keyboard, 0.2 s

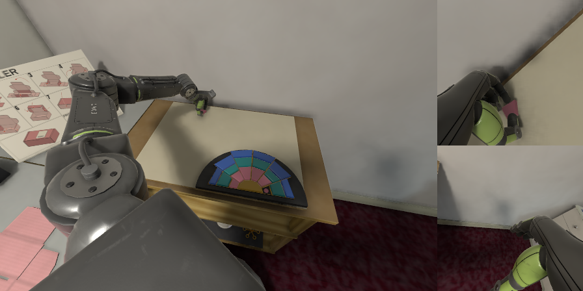R 496 281 134, 0 100 0, 70 0 72, 96, tips 15 -12 123, 21 106 124, 4 106 125, -13 107 122, -28 104 102. L -77 520 674, 0 100 0, -33 0 -94, 9, tips 17 -29 107, 18 -63 108, 6 -44 69, -10 -40 61, -21 -39 55. Base. Head 44 49. Camera 537, 0 75 66, 100 0 0

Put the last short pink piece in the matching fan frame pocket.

L> r7 x9 middle 0 0 -1 ring 0 0 -1 little 0 -1 -1
